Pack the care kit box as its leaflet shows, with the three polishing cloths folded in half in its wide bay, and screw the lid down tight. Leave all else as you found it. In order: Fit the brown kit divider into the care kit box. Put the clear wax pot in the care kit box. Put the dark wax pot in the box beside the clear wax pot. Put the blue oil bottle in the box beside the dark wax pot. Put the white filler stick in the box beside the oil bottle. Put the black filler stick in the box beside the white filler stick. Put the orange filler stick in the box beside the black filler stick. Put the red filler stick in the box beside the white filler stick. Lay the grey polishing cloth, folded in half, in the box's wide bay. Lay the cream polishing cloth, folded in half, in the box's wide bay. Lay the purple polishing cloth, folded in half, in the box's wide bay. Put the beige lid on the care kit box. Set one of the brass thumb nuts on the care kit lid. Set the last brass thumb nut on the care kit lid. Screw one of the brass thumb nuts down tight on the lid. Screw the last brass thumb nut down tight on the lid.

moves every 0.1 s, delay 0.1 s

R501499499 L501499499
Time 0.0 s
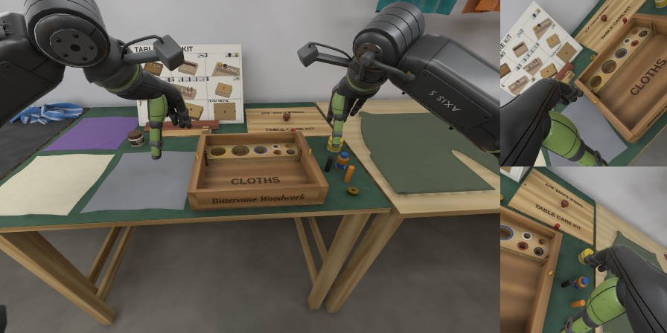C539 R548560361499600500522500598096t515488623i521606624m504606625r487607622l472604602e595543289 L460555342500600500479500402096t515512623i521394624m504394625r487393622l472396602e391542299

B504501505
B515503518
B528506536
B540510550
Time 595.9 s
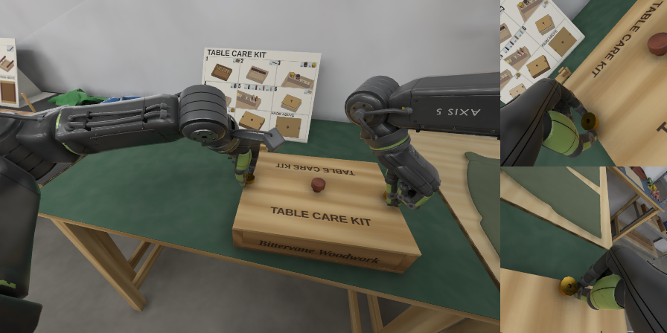C539 R574583324500600501587501451000t513543625i517553626m506544569r490541562l479540556e593516277 L498583343500600500458500409012t516472624i515434625m507456569r490458562l479459556e412546315

Lt497490498
Lt497490497i503511497
Lt497489498i505511497
Lt496489498i505512497
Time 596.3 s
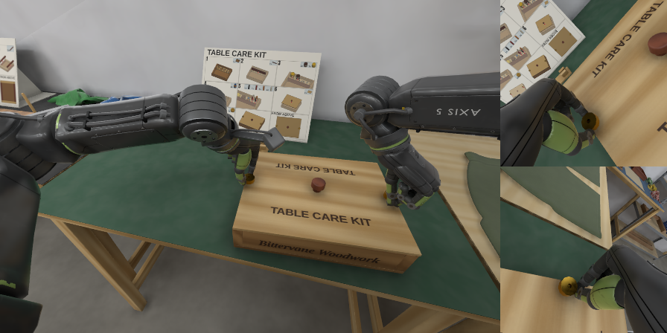C539 R574583324500600501587501451000t513543625i517553626m506544569r490541562l479540556e593516277 L497583343500600500458500409009t513470624i516435626m507456569r490458562l479459556e412546315

Lt496488498i505513497
Lt498487498i504514497
Lt499488499
Li500514497
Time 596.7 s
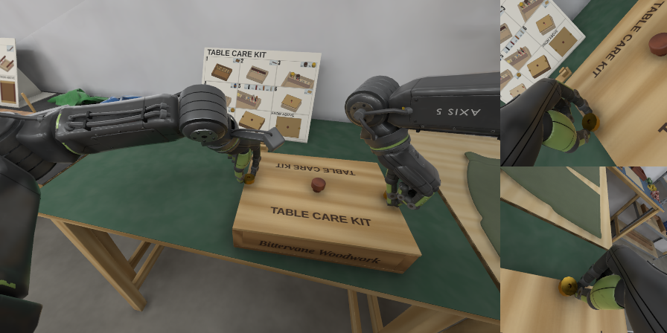C539 R574583324500600501587501451000t513543625i517553626m506544569r490541562l479540556e593516276 L498583343500600501458501409004t505465623i524436626m507456569r490458562l479459556e412546315

Lt496501500i503503499
Lt495505500i505501499
Li503500499
Lt501508500i498497499
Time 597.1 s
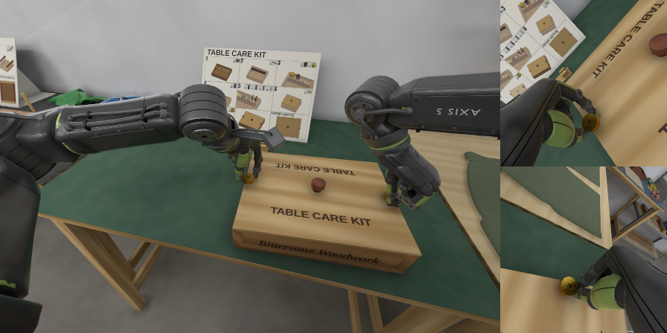C539 R574583324500600501587501451000t513543625i517553626m506544569r490541562l479540556e593516276 L498582343500600501458501409001t501463624i530438626m507456569r490458562l479459556e412546315

Lt509509500i491494500
Lt515508500i485493500
Lt515506500i486495500
Lt509499500i491502500
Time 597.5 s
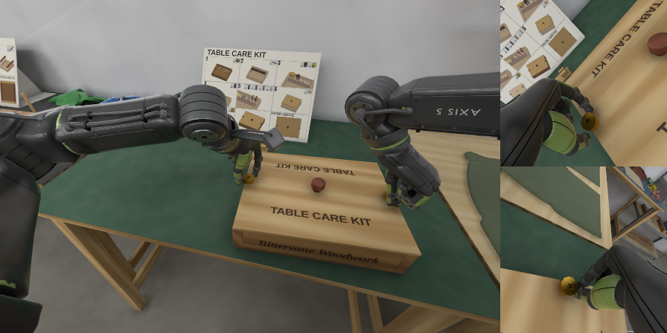C539 R574583324500600501587501451000t513543625i517553626m506544569r490541562l479540556e593516277 L498583343500600500458500409014t507473624i523432626m507456569r490458562l479459556e412546315

Lt504492499i497509499
Lt501487498i501513498
Lt498489498i502512498
hold
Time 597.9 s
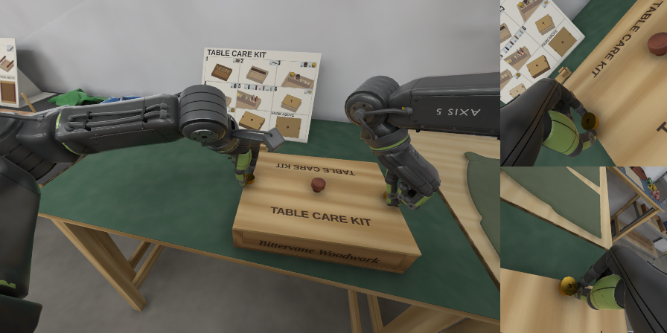C539 R574583324500600501587501451000t513543625i517553626m506544569r490541562l479540556e593516277 L498583343500600500458500409011t516471624i515434626m507456569r490458562l479459556e412546315

Lt498490497i503511497
Lt497490498i504511497
Lt496489498i505511497
Lt496488498i505512497
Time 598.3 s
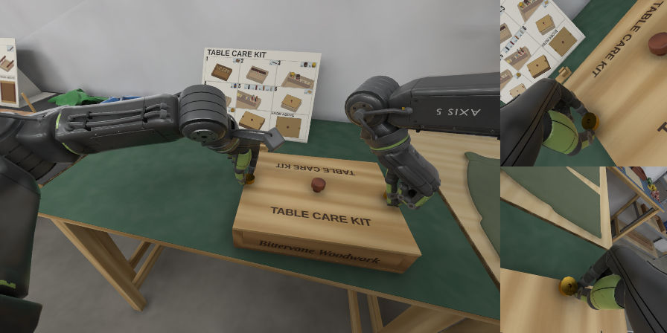C539 R574583324500600501587501451000t513543625i517553626m506544569r490541562l479540556e593516277 L497583343500600501458501409009t512470624i517435626m507456569r490458562l479459556e412546315

Lt497488498i504513497
Lt499488499i504514497
Lt500489499i502514497
Lt496500500i504505499
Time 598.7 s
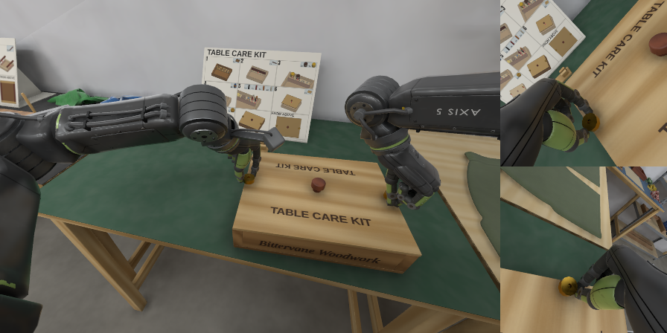C539 R574583324500600501587501451000t513543625i517553626m506544569r490541562l479540556e593516276 L497583343500600501458501409003t505464623i525436626m507456569r490458562l479459556e412546315

Lt495504500i503502499
Lt495506500i504500499
Lt499506500i500498499
Lt506508500i494495499
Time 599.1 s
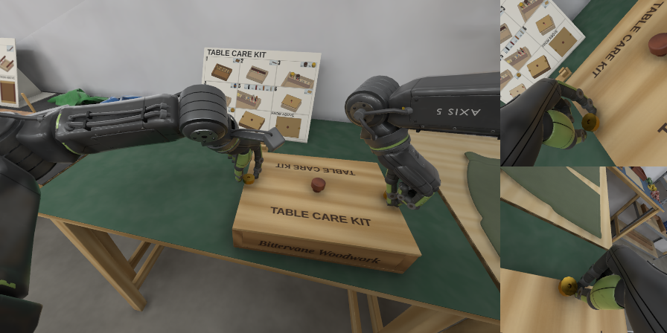C539 R574583324500600501587501451000t513543625i517553626m506544569r490541562l479540556e593516276 L498583343500600501458501409003t499465624i531438626m507456569r490458562l479459556e412546315

Lt513509501i486493500
Lt516507500i484494500
Lt512502500i489499500
Lt506495499i495506499
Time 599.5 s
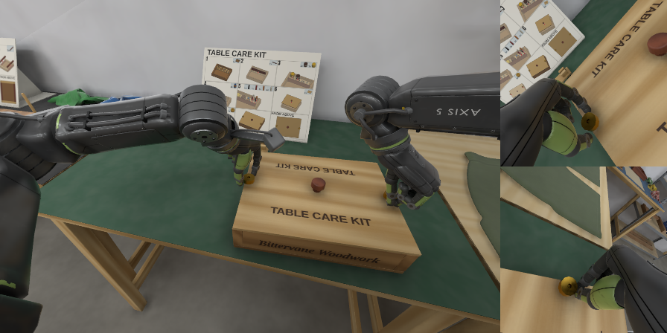C539 R574583324500600501587501451000t513543625i517553626m506544569r490541562l479540556e593516277 L498583343500600500458500409016t510474624i520431626m507456569r490458562l479459556e412546315

Lt502489498i500512498
Lt501487498i502513498
Lt498489498
Lt497489498
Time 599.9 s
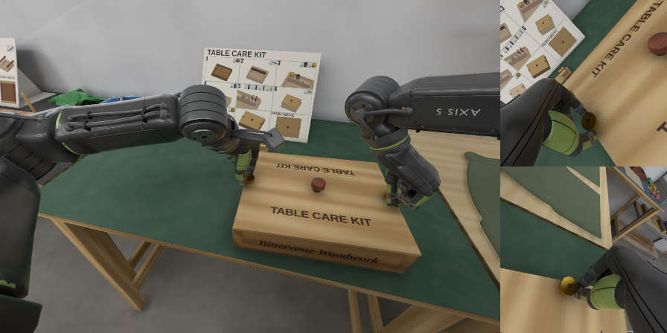C539 R574583324500600501587501451000t513543625i517553626m506544569r490541562l479540556e593516277 L498583343500600500458500409011t516471624i515435625m507456569r490458562l479459556e412546315

Lt496489497i503511497
Lt497489498i505511497
Lt497489498i506512497
Lt497488498i505513497
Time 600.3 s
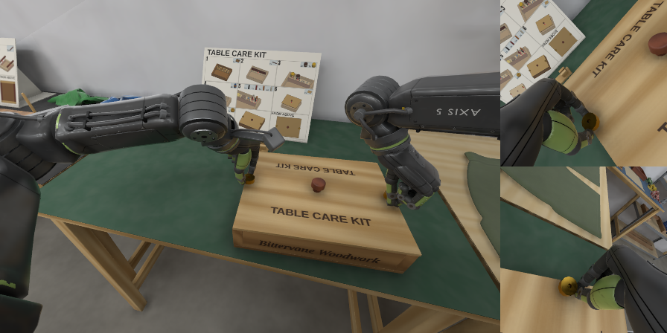C539 R574583324500600501587501451000t513543625i517553626m506544569r490541562l479540556e593516277 L497583343500600501458501409008t511469624i517435626m507456569r490458562l479459556e412546315

Lt498488498i504514497
Lt500488499i502514497
Lt501490499
Lt496502500i503503499
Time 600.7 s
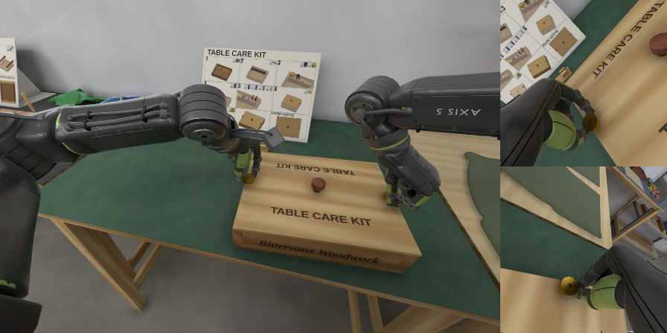C539 R574583324500600501587501451000t513543625i517553626m506544569r490541562l479540556e593516276 L497582343500600501458501409001t504463623i527437626m507456569r490458562l479459556e412546315

Lt494505500i504500499
Lt496507500i503499499
Lt502509501i497496500
Lt511509501i489493500
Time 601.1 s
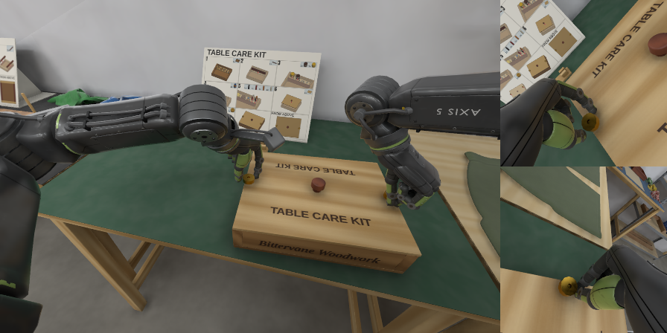C539 R574583324500600501587501451000t513543625i517553626m506544569r490541562l479540556e593516276 L498583343500600500458501409004t498465624i532437626m507456569r490458562l479459556e412546315

Lt516508500i484494500
Lt515504500i487497500
Lt508498499i493503499
Lt503491498i498510498
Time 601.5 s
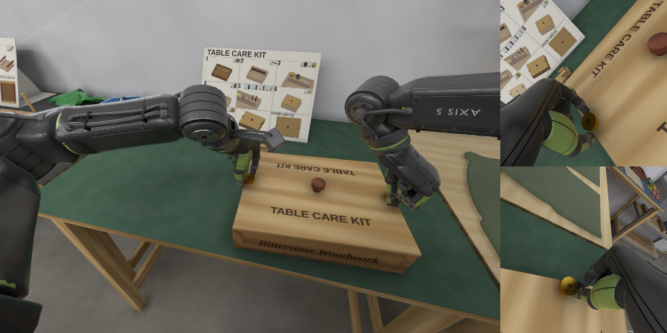C539 R574583324500600501587501451000t513543625i517553626m506544569r490541562l479540556e593516277 L498583343500600500458500409016t513474624i517430626m507456569r490458562l479459556e412546315

Lt501487498i501513498
Lt498489498i502512498
hold
Lt497489497i503511497
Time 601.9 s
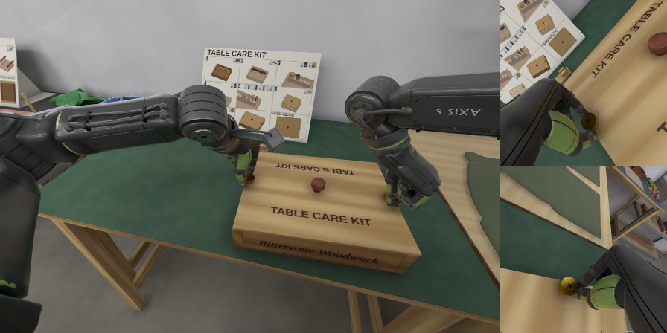C539 R574583324500600501587501451000t513543625i517553626m506544569r490541562l479540556e593516277 L498583343500600500458500409011t516471624i515435626m507456569r490458562l479459556e412546315

Lt497489498i504511497
Lt496488498i505511497
Lt497488498i506512497
Lt498488498i505513497
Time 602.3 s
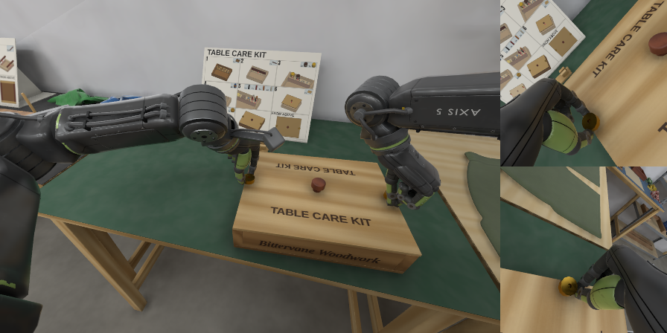C539 R574583324500600501587501451000t513543625i517553626m506544569r490541562l479540556e593516277 L497583343500600501458501409008t510468624i519435626m507456569r490458562l479459556e412546315

Lt499488499i503514497
Li500514497
Lt496501500i503504499
Lt495504500i504501499
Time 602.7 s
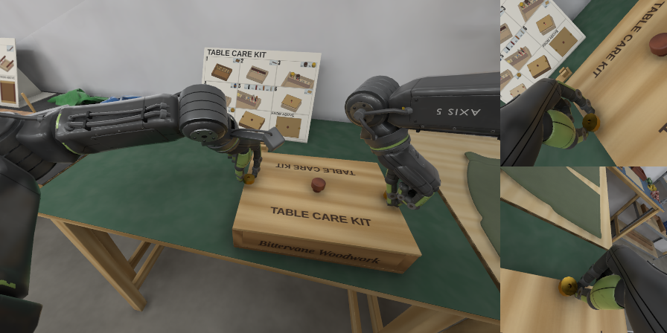C539 R574583324500600501587501451000t513543625i517553626m506544569r490541562l479540556e593516276 L498582343500600501458501409000t503462624i528438626m507456569r490458562l479459556e412546315

Lt495506500i504500499
Lt499507500i499497499
Lt507509501i492494500
Lt514509500i485493500
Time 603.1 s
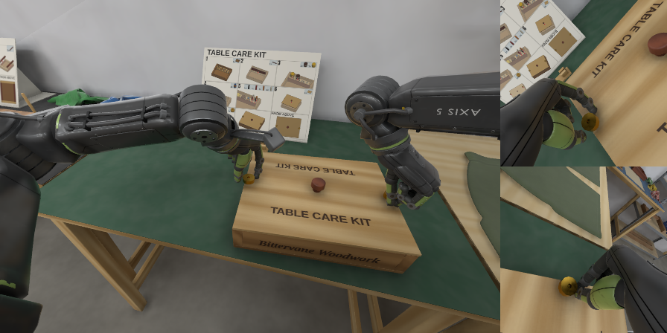C539 R574583324500600501587501451000t513543625i517553626m506544569r490541562l479540556e593516277 L498583343500600500458500409005t498467624i532437626m507456569r490458562l479459556e412546315

Lt516506500i485495500
Lt511500499i490501499
Lt506493499i497507499
Lt502488498i501512498
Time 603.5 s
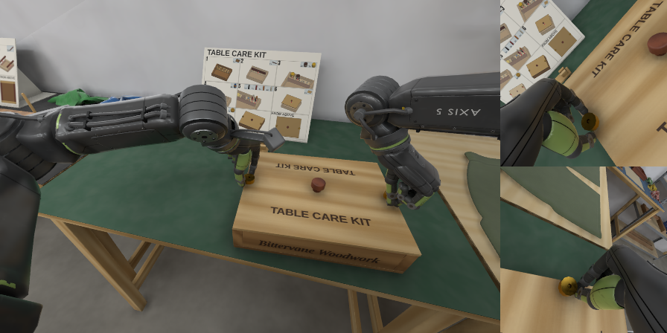C539 R574583324500600501587501451000t513543625i517553626m506544569r490541562l479540556e593516277 L498583343500600500458500409016t515474624i515430625m507456569r490458562l479459556e412546315

Lt499488498i502512498
Lt498489498
Lt497490498i502511498
Lt497490497i503511497
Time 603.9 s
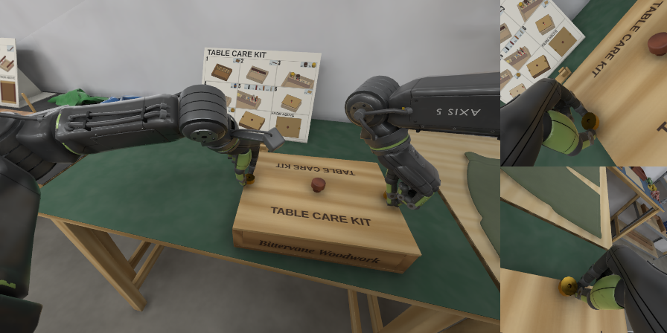C539 R574583324500600501587501451000t513543625i517553626m506544569r490541562l479540556e593516277 L498583343500600500458500409010t514470624i515435625m507456569r490458562l479459556e412546315

Lt497489497i505511497
Lt497488498i506512497
Lt497488498i505513497
Lt498488499i504514497
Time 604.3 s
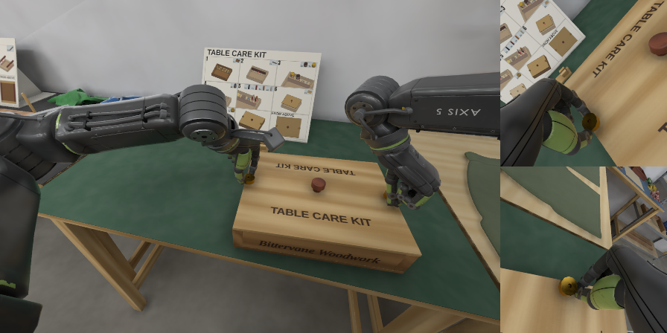C539 R574583324500600501587500451000t513543625i517553626m506544569r490541562l479540556e593516277 L497583343500600501458501409007t509468623i520435626m507456569r490458562l479459556e412546315

Lt500489499
Lt496500501i504505500
Lt495503500i503502499
Lt494505500i504500499
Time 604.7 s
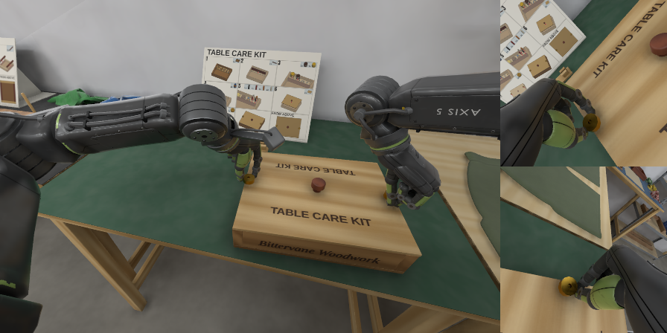C539 R574583324500600501587500451000t513543625i517553626m506544569r490541562l479540556e593516276 L497582344500600501458501409000t503462624i528438626m507456569r490458562l479459556e412546315

Lt497506500i501499499
Lt504508500i495496499
Lt512509500i488494500
Lt516507500i484494500
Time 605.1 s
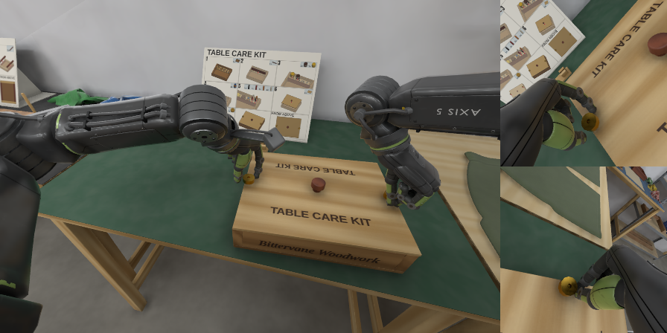C539 R574583324500600501587501451000t513543625i517553626m506544569r490541562l479540556e593516277 L498583343500600500458500409008t499468624i530436626m507456569r490458562l479459556e412546315

Lt513503500i488498500
Lt507496499i494504499
Lt503490498i500511498
Lt501487498i501513498
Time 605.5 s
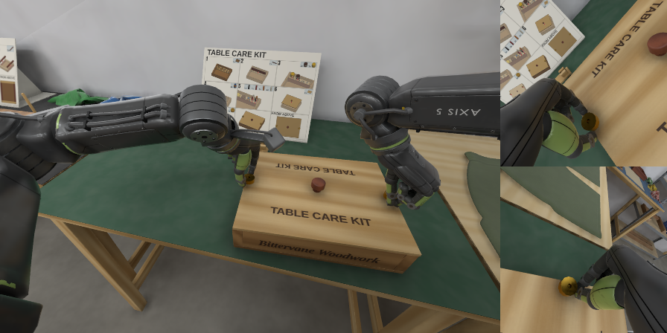C539 R574583324500600501587501451000t513543625i517553626m506544569r490541562l479540556e593516277 L498583343500600500458500409015t515474624i515431625m507456569r490458562l479459556e412546315

Lt499490498i502512498
Lt498490498
L501500499t497490497i504511497
Lt496489498i505511497
Lt495488498i505512497
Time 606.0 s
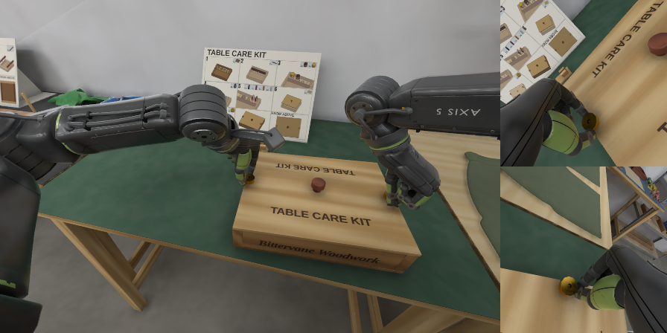C539 R574583324500600501587501451000t513543625i517553626m506544569r490541562l479540556e593516277 L497583343500600501458501409010t514470624i516435626m507456569r490458562l479459556e412546315

Lt496487498i505513497
Lt497487498i504514497
Lt498488498i503514497
Lt499488498i501515496
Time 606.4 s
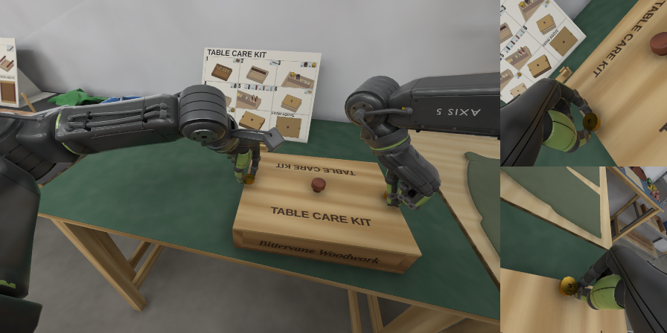C539 R574583324500600501587500451000t513543625i517553626m506544569r490541562l479540556e593516277 L497583344500600501458501409005t507466624i524436626m507456569r490458562l479459556e412546315

Lt495500500i504504499
Lt494505500i505501499
Lt494509501i503500499
R501505498 Lt501509501i498497500
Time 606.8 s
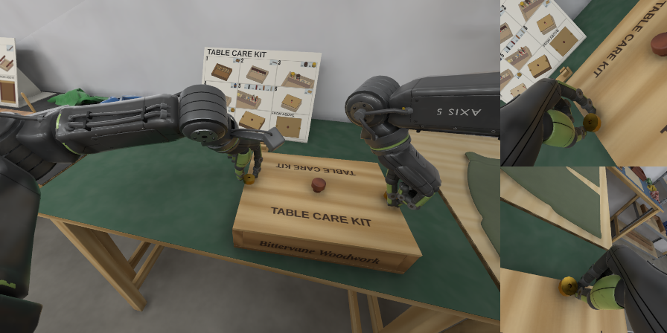C539 R574581325500600501587500451000t513543625i517553626m506544569r490541562l479540556e593514277 L497581344500600501459501409000t501462623i531438626m507456569r490458562l479459556e411544315

Lt509509501i491494500
R500506498 Lt516508500i485493500
Lt515506500i486495500
Lt509499499i491502499
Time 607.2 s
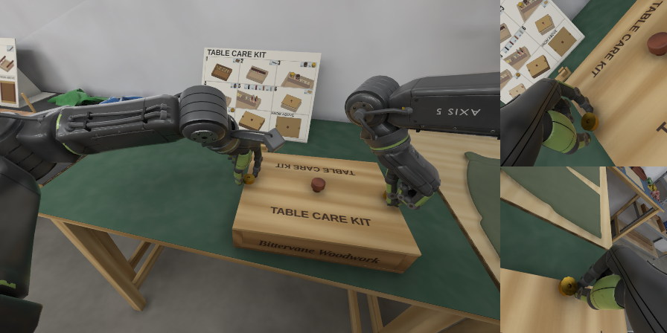C539 R574583324500600501587501451000t514543625i517553626m506544569r490541562l479540556e593516277 L498583343500600500458500409014t507472624i523432626m507456569r490458562l479459556e412546315

Lt504492499i498509499
Lt501487498i501513498
Lt498489498i501512498
hold
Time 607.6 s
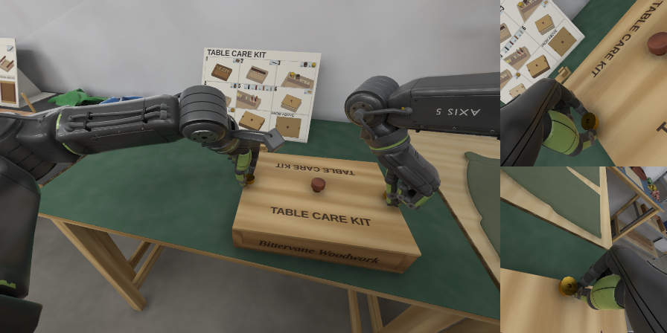C539 R574583324500600501587501451000t514543625i517553626m506544569r490541562l479540556e593516277 L498583343500600500458500409011t516471624i515434626m507456569r490458562l479459556e412546315

Lt497490497i503511497
Lt496489497i504511497
Lt495488497i505512497
Lt494487498i505512497
Lt494486498i505513497
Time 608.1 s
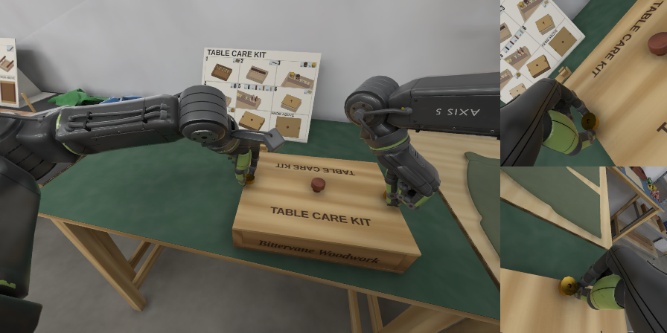C539 R574583324500600501587501451000t514543625i517553626m506544569r490541562l479540556e593516277 L497583343500600501458500409010t512470624i519435626m507456569r490458562l479459556e412546315

Lt498488499i504513497
Lt499490499i502514497
Lt495501500i504504499
Lt494504500i504502499
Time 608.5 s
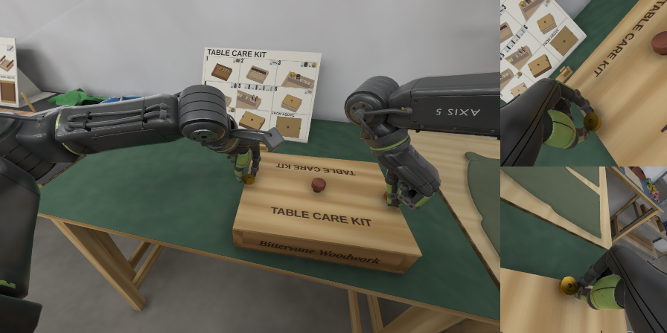C539 R573581325500600501587500451000t513543625i517553626m506544569r490541562l479540556e593514277 L496581344500600501459501409000t504461624i526437627m507456569r490458562l479459556e411544315

Lt495507500i505500499
Lt499507500i501499499
R501505498 Lt506508500i494495500
R501506498 Lt512508500i487494500
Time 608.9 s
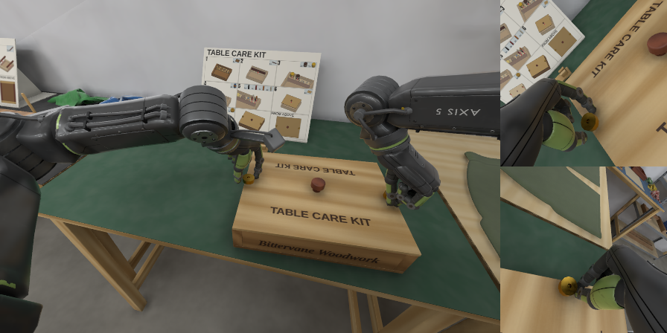C539 R574583324500600502587501451000t514543625i517553626m506544569r490541562l479540556e593516277 L497583343500600500458500409008t500468624i530436626m507456569r490458562l479459556e412546315

Lt515506500i485495500
Lt511501500i490500500
Lt506494499i496506499
Lt502489498i500512498
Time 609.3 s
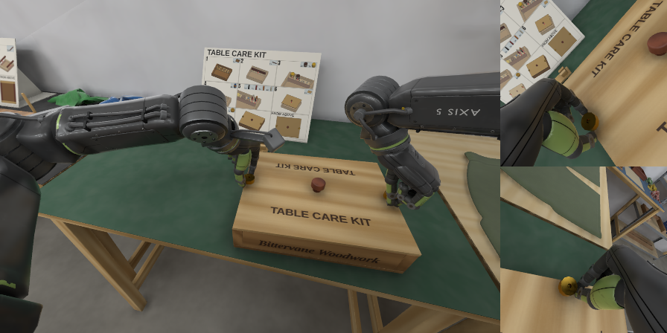C539 R574583324500600501587501451000t514543625i517553626m506544569r490541562l479540556e593516277 L498583343500600500458500409016t515474624i515431626m507456569r490458562l479459556e412546315

Lt501487498i502513498
Lt498490498i502511498
Lt498490498
hold
Lt497490497i502511497
Li503511497
hold
Lt497489498i503511497
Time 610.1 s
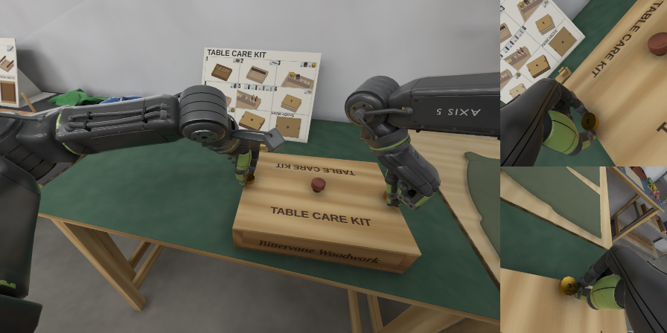C539 R574583324500600501587501451000t514543625i517553626m506544569r490541562l479540556e593516277 L498583343500600500458500409010t515471624i517435626m507456569r490458562l479459556e412546316

Lt496489498
hold
Lt496501500i502499500
Lt499506500i502496500
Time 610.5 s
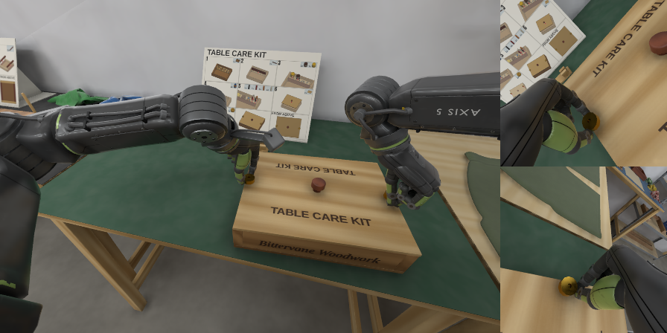C539 R574583324500600501587500451000t513543625i517553626m506544569r490541562l479540556e593516277 L497583343500600501458501409007t510468624i519435626m507456569r490458562l479459556e412546315

Lt500507500
Lt503505500i499497500
L501498499t505503500i496498500
Lt506501500i494499500
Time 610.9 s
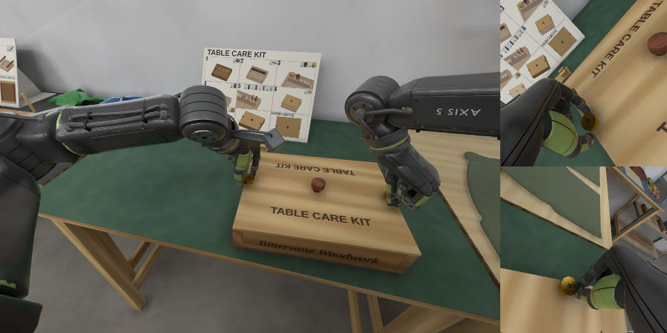C539 R574583324500600501587501451000t514543625i517553626m506544569r490541562l479540556e593516277 L498583343500600500458500409016t511475624i520431626m507456569r490458562l479459556e412546316

Lt505499500i496501500
Lt503495499i498505499
Lt502490498i501510498
Lt501487498i502513498
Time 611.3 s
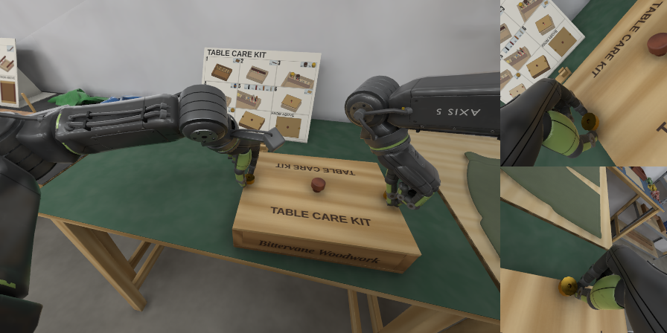C539 R574583324500600501587501451000t514543625i517553626m506544569r490541562l479540556e593516277 L498583343500600500458500409014t516473624i515433626m507456569r490458562l479459556e412546315

Lt498489498i502512498
hold
Lt497490498
hold
Li502511497
Lt497490497
Li503511497
hold
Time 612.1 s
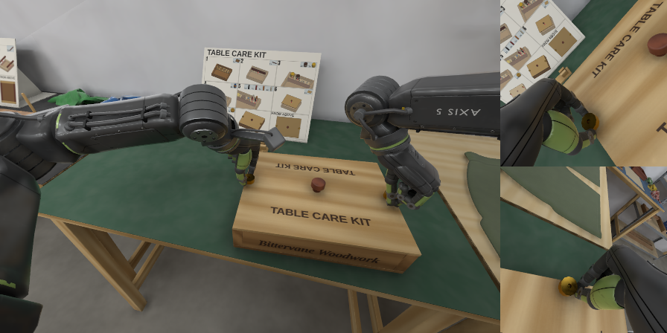C539 R574583324500600501587501451000t514543625i517553626m506544569r490541562l479540556e593516277 L498582343500600500458500409010t515470624i516434626m507456569r490458562l479459556e412546316

hold
Lt497500500i501500500
Lt496504500i501497500
Lt496504500i501496500
Lt499503499i500497499
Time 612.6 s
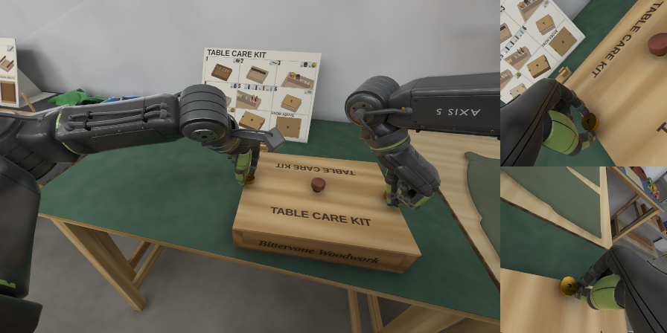C539 R574583324500600501587501451000t514543625i517553626m506544569r490541562l479540556e593516277 L498583343500600500458500409014t513473624i518432626m507456569r490458562l479459556e412546316

Lt502502500i498498500
Lt504501500i496499500
Lt504501500
Lt503497500i499503500
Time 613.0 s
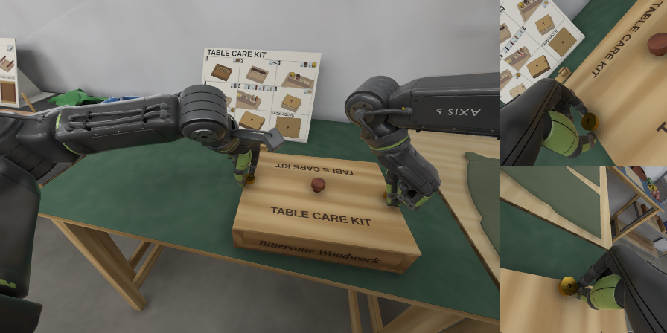C539 R574583324500600501587501451000t514543625i517553626m506544569r490541562l479540556e593516277 L498583343500600500458500409018t514475624i515430626m507456569r490458562l479459556e412546315

Lt502492499i501508499
Lt501487498i502513498
Lt498488498i502513498
hold
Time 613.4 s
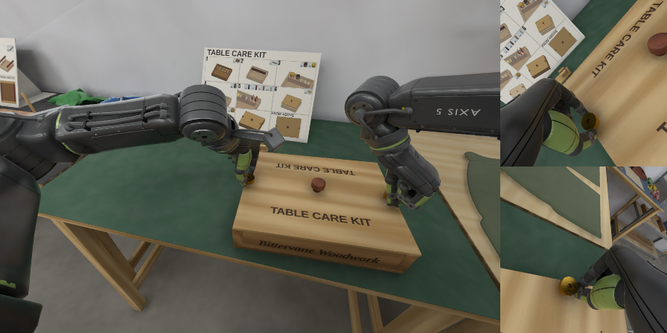C539 R574583324500600501587501451000t514543625i517553626m506544569r490541562l479540556e593516277 L498583343500600500458500409011t516471624i515434626m507456569r490458562l479459556e412546315

Li501511497
hold
Lt498490497
Li502511497
Lt498490497
Li503511497
Lt497490497
Lt498500500i501500500
Lt498502500i500498500
Lt498505500i500496500
hold
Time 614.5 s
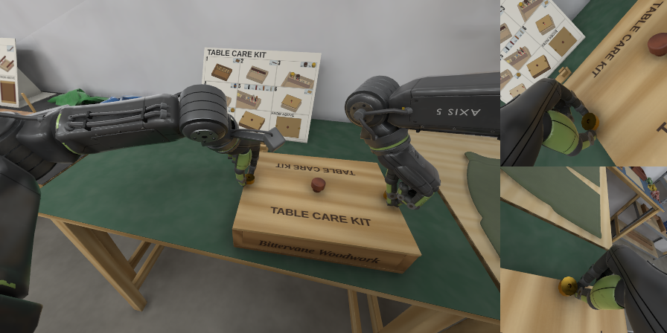C539 R574583324500600501587501451000t514543625i517553626m506544569r490541562l479540556e593516277 L498583343500600500458500409013t514472624i516433626m507456569r490458562l479459556e412546316

Lt501503500i499498500
Lt502501500i498499500
Lt503500500
Lt502498500i499501500
Lt501494499i500506499
Lt500489498i501511498
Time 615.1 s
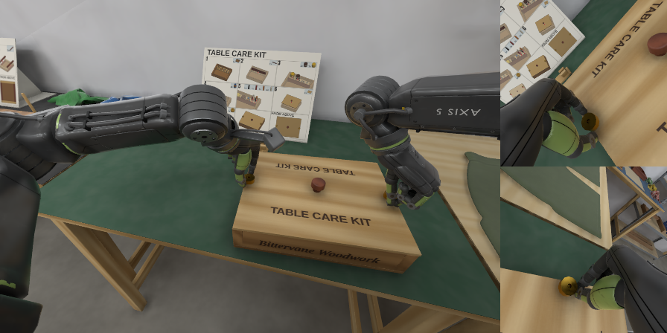C539 R574583324500600501587501451000t514543625i517553626m506544569r490541562l479540556e593516277 L498583343500600500458500409017t516475624i515430626m507456569r490458562l479459556e412546315

Lt501487498i502513498
Lt498490498i502511498
Lt498490498
hold
Li501511497
Lt498490497
Li502511497
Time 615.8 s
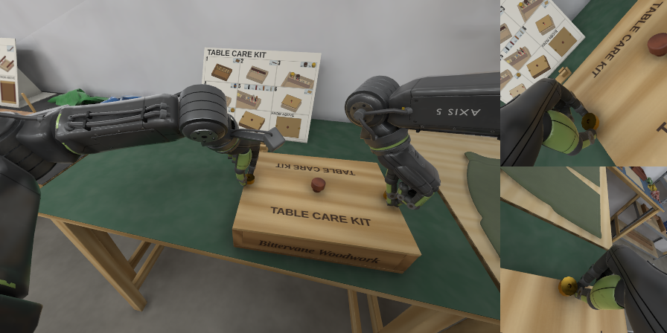C539 R574583324500600501587501451000t514543625i517553626m506544569r490541562l479540556e593516277 L498582343500600500458500409010t515470624i515434626m507456569r490458562l479459556e412546316

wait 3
Lt500492498i501508498
Lt500499499i501502499
Lt499504500i500496500
Lt498505500
Lt499504500i500497500
Lt500502500
hold
